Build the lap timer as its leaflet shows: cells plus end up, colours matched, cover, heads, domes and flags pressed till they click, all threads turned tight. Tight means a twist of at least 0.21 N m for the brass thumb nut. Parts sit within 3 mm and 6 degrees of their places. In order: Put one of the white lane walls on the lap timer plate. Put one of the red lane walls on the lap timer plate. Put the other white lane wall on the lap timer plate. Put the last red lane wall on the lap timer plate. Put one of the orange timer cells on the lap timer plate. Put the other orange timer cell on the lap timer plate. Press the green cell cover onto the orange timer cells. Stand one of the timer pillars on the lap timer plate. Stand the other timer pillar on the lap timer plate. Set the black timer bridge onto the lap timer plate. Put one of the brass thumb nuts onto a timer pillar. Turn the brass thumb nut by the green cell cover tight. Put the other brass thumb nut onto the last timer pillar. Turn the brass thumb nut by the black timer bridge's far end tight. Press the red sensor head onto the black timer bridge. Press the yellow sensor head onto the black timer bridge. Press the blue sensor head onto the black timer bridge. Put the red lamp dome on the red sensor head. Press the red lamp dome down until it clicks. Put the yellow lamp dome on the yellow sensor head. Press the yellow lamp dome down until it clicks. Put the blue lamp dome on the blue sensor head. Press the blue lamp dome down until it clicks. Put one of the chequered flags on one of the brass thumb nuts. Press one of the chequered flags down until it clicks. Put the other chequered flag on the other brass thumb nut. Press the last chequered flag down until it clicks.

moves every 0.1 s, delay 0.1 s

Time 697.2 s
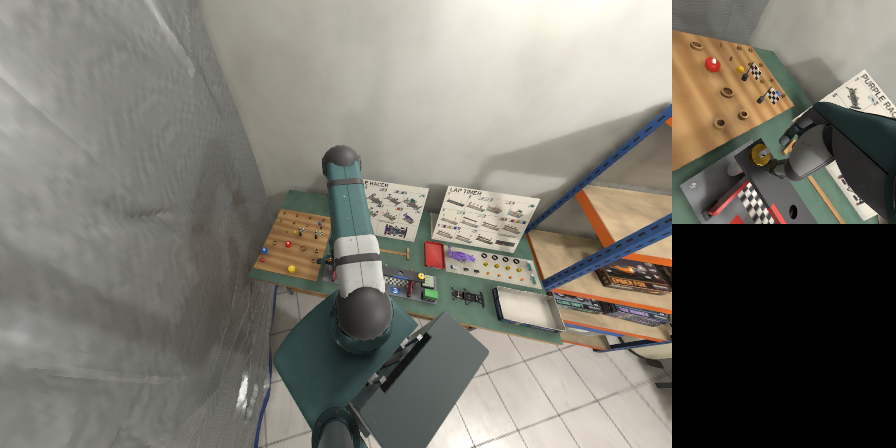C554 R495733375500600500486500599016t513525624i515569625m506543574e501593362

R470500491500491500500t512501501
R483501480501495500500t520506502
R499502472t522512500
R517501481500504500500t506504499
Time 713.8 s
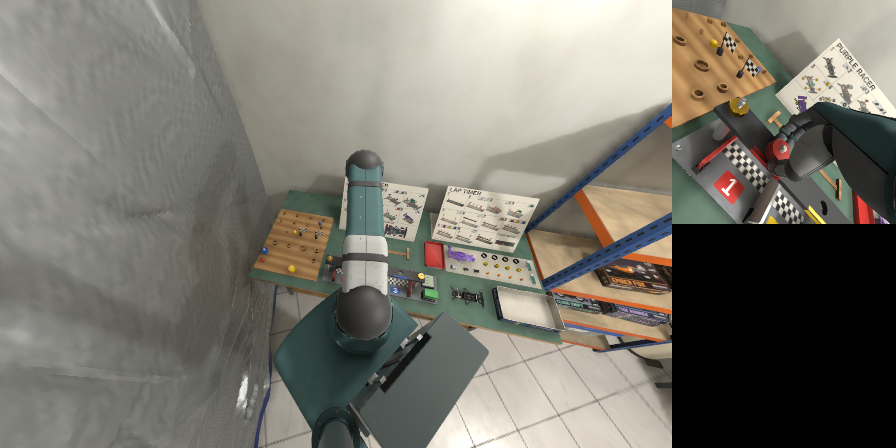C554 R514734366501600501505499600025t515526624i524567625m506566624e517598364

R500503500t504535486i497483495m500485494
R500500500
R500500500
hold
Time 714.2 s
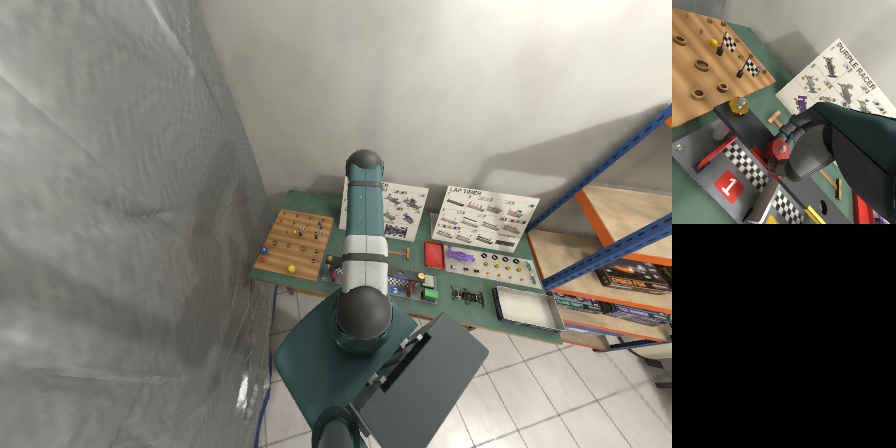C554 R514733366501600501505499600025t515526624i524567625m507566625e517597364

R500500500
hold
Rt503526491i498487496m499488495
Rt501509498i499495499m500496499
Rt500499500i500501500m500501500
Rt500497500i500503500m500503500
Rt500496500i500505500m500505500
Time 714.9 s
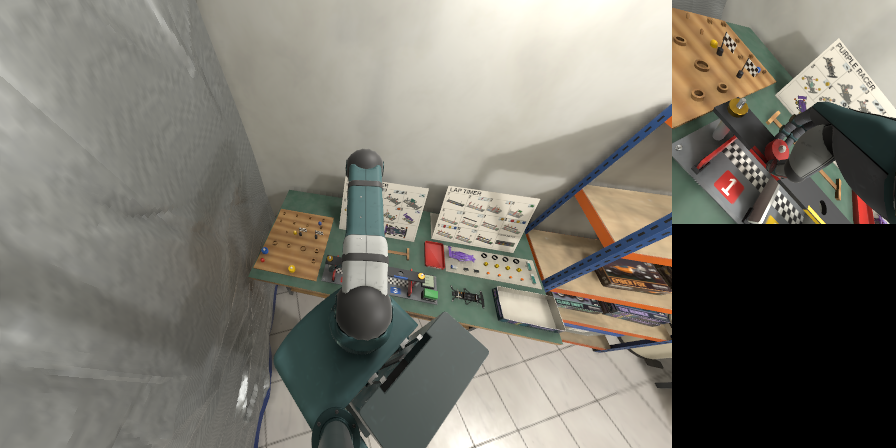C554 R514733365501600501505499600030t515524624i524569625m506568625e517597364

Rt500490500i500511500m500511500
Rt500492500i500507500m500508500
Rt500496500
R500499500
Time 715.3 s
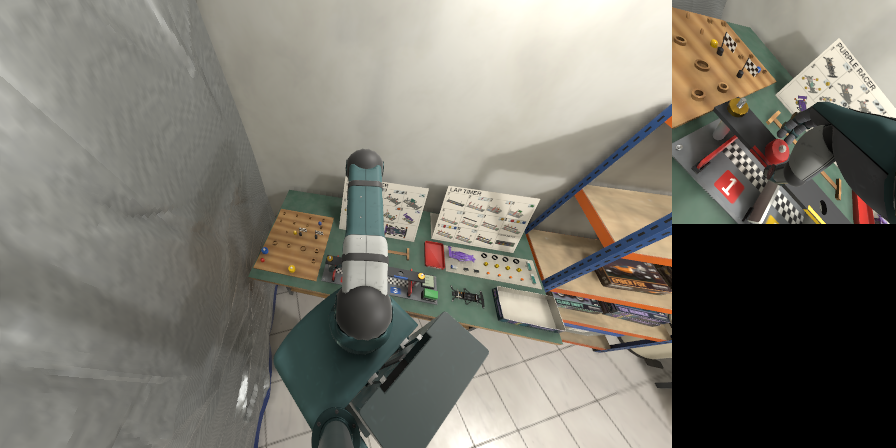C554 R514733365501600501505499600047t515516624i524578625m506577625e517597364

R500493500i500499500
R500484500
R498469500
R493461500500498500500
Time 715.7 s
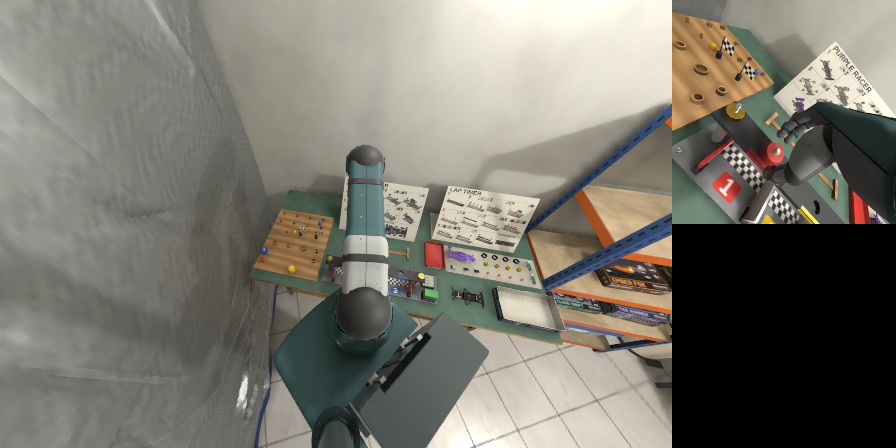C554 R514728365501600501505499600046t515516624i524577625m506577625e517593363

R474473500500491500500
R454493501500484500500
R444506502499481499500
R441512503500481500500
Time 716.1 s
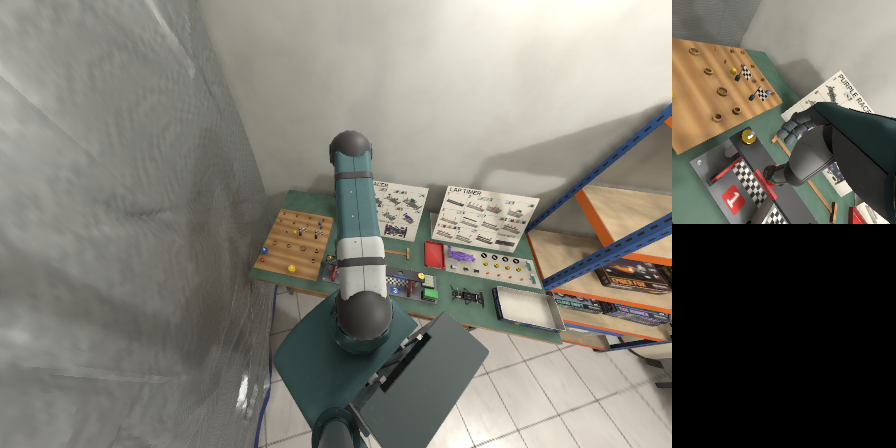C554 R500720366501600501489499599046t515516624i524577625m506577625e507581358

R439514502500481500500
R438515501500481500500
R437515501500482500500
R437516501500483500500
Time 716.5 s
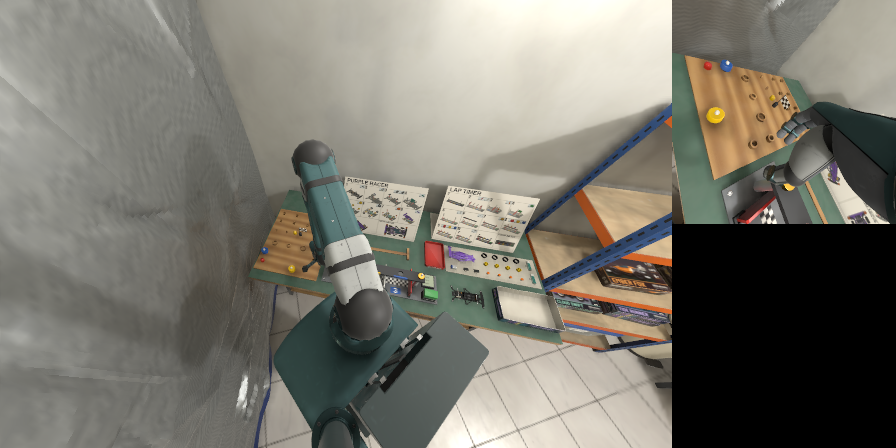C554 R475726367502600501461500592046t515516624i524577625m506577625e486585356

R438517501500485500500
R441521500500486501500
R455531499500490501500
R470538499500494501500
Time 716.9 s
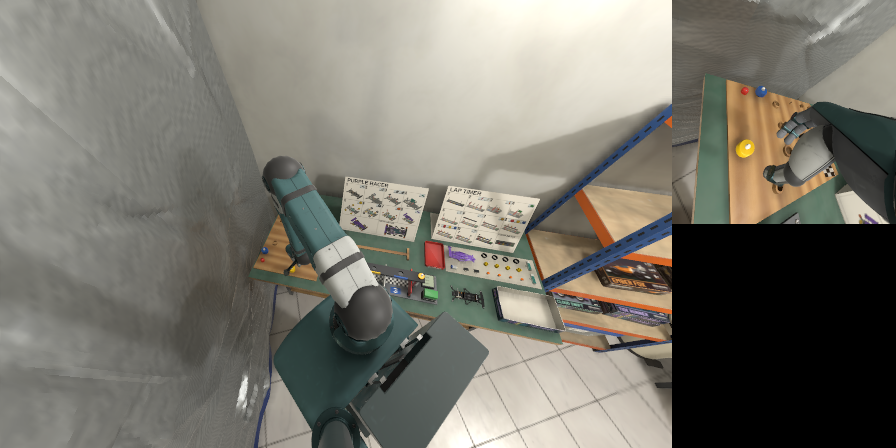C554 R450734368502600501442500581046t515516624i524577625m506577625e468592350

R485532500500497501500
R495521500
R499510499
R499503499
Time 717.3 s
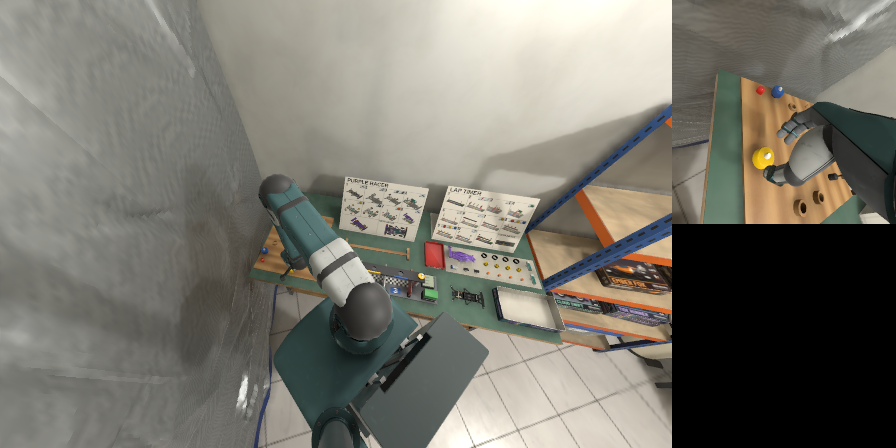C554 R444746368502600501439500579046t515516624i524577625m506577625e462605349

hold
hold
hold
R500504500
R500510500
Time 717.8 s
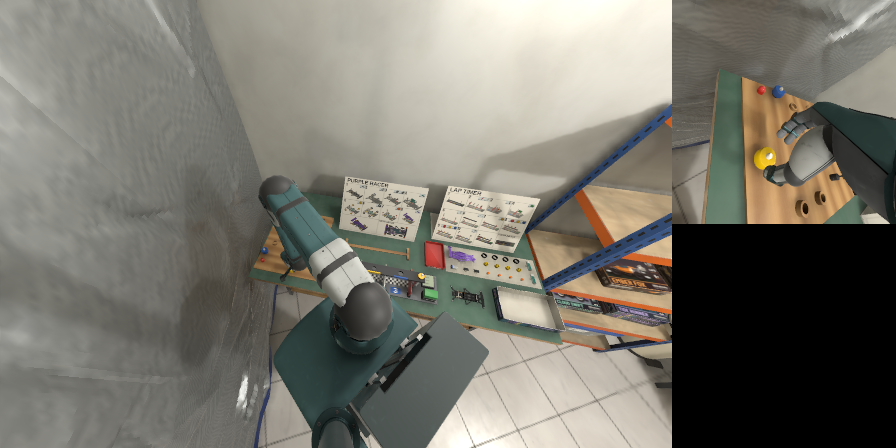C554 R444747368502600501439500579046t515516624i524577625m506577625e462606349

R499515500
R500518500500499500500
R500515500
R500510500
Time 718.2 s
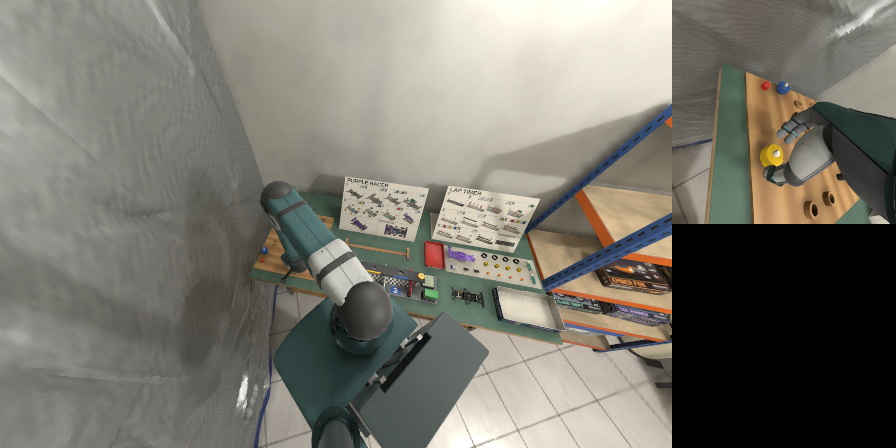C554 R444753368502600501438500579046t515516624i524577625m506577625e462612349

R500505500500500500500
hold
hold
Rt500505500i500495500m500496500
hold
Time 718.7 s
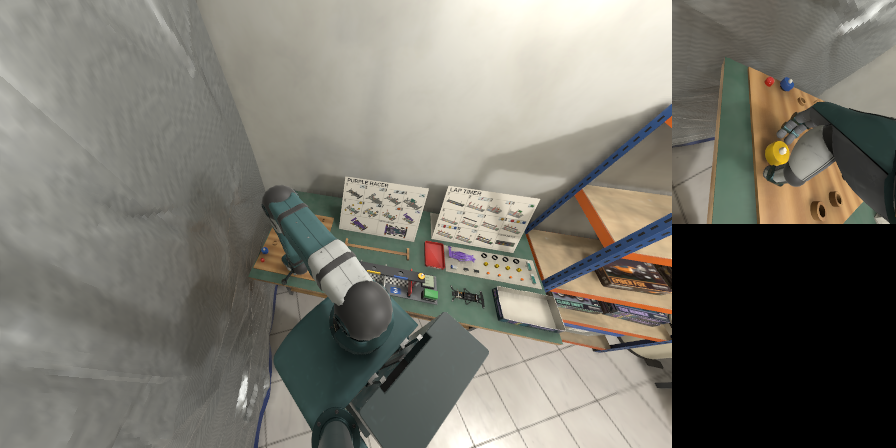C554 R444756368502600501438500579046t515516624i524577625m506577625e462615349

Rt500505500i500495500m500496500
Rt500504500i500495500m500496500
Rt500503500i500495500m500496500
Rt500503500i500495500m500496500
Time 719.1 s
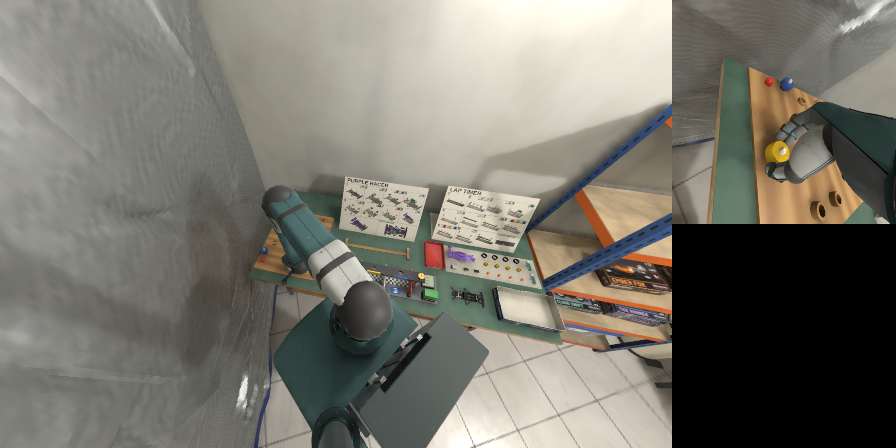C554 R444756368502600502438500579035t515521624i524571625m506572625e462615349

Rt500504500i500495500m500496500
Rt500501500i500499500m500496500
Rt500499500m500496500
Rt501507499i499496499m500498499
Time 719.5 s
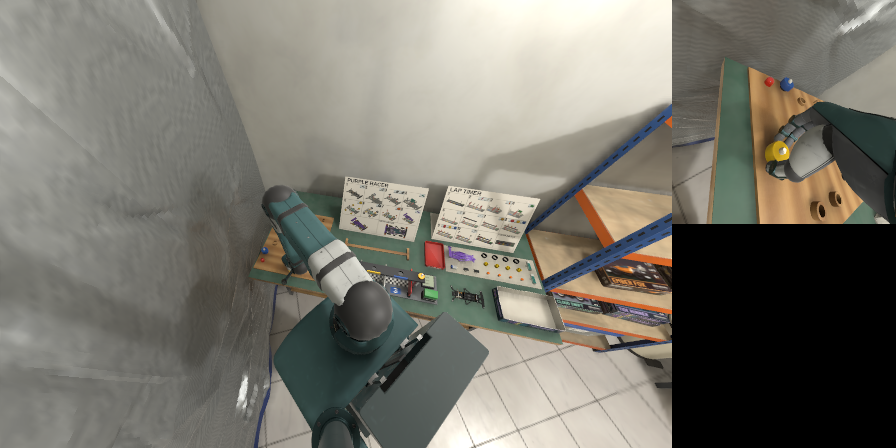C554 R444755368502600502438500579029t515523624i524567626m506568625e462615349

Rt502519495i498490497m500494497
Rt502523494i498489497m500492497
R500499500i498489497
R500494500t502522494i498488497m499491497
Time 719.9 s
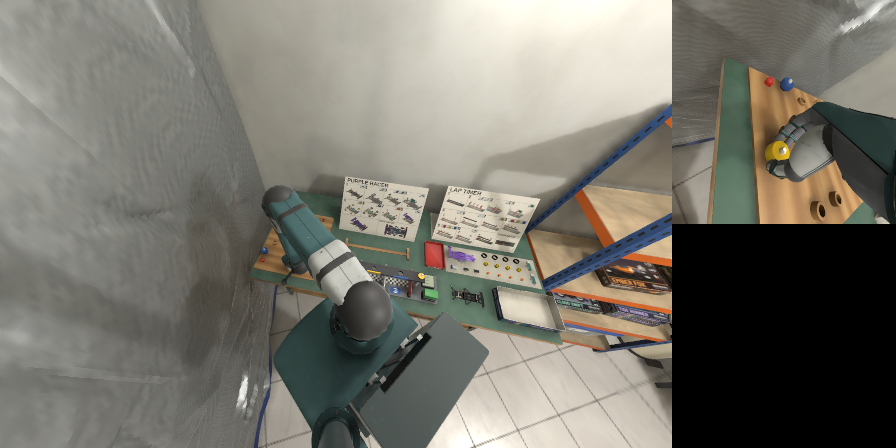C554 R444756368502600501438500579026t515525624i524566625m507567625e462615349

R500485500
R500473500t502523493i498487496m500490496
R501462500m500490496
R504451500500501500500t502525492i498486495m500489496
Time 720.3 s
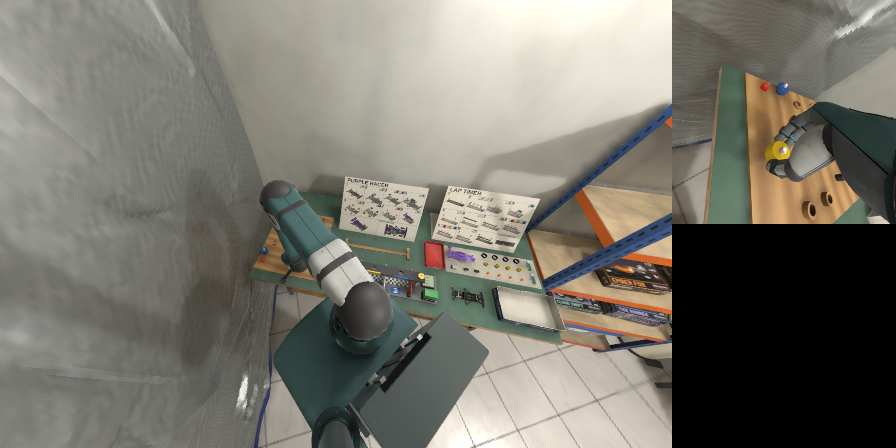C554 R444749368502600502438500579026t515525624i524566626m506567625e462608349

R511446499500502500500t503528490i498485495m499488495
R528455498500506500500t503529490i498484495
R545468497500510500500
R556482496499513500500
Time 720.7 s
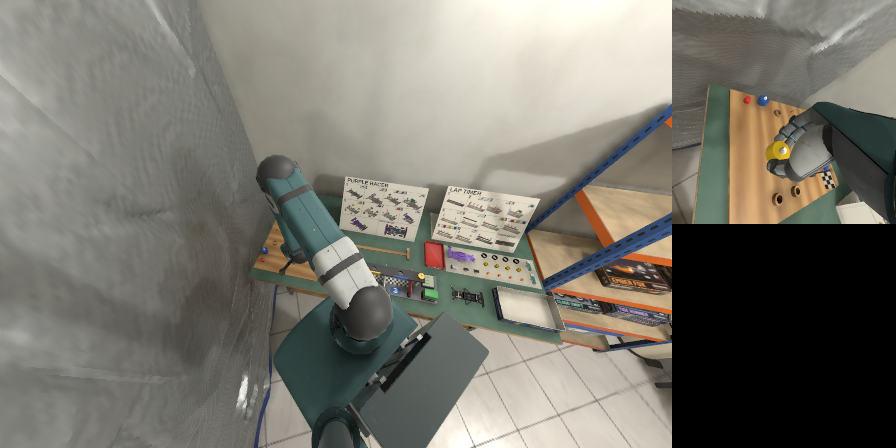C554 R450728367501600502442499581025t515526624i524565625m506567625e468587347

R561492496499515499500
R562496496500516499500
R564497496499517499500
R564497496498518499500
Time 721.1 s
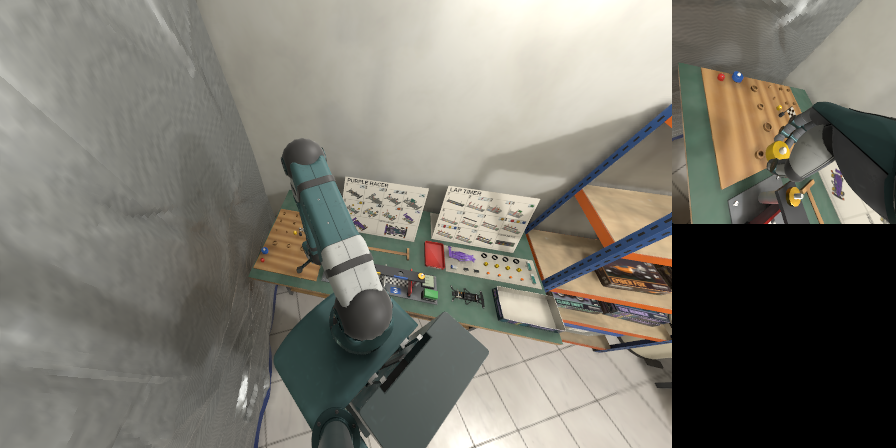C554 R474722365502600501460500592025t515526624i524566625m505567625e483582353

R563496497496519498500
R561497497496519499500
R560497496497519499500
R560496496498519499500
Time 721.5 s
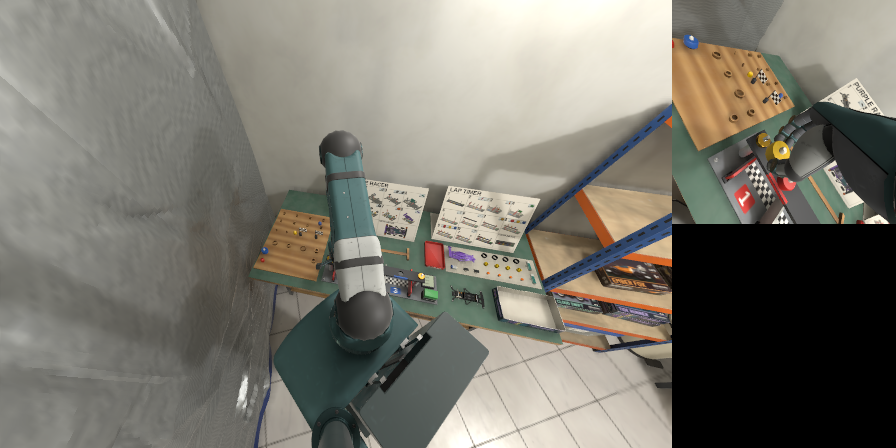C554 R500720363502600496487505599025t515526624i524565625m505567625e504581358

R560496495499520499500
R560497495500520499500
R558498495501519499500
R552504495503517498500
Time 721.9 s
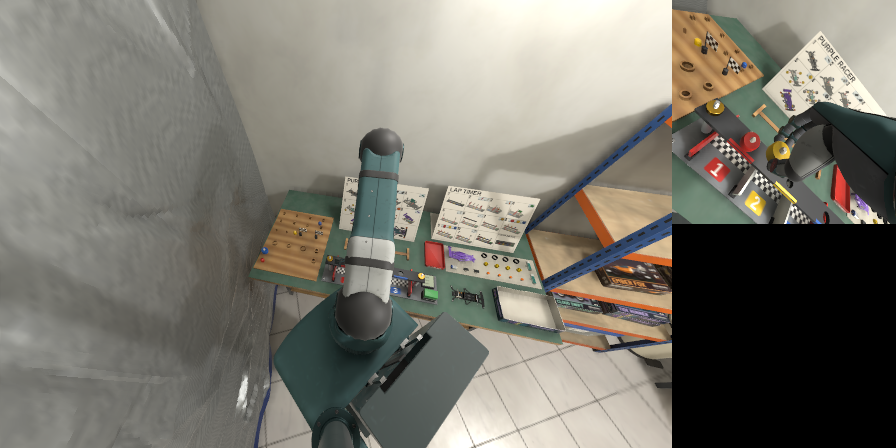C554 R524719361501600494517506598025t514526624i524565625m505567625e527578356

R544512495505514497500
R528516496504508498500
R512516498502503499500
R504510499501501499500
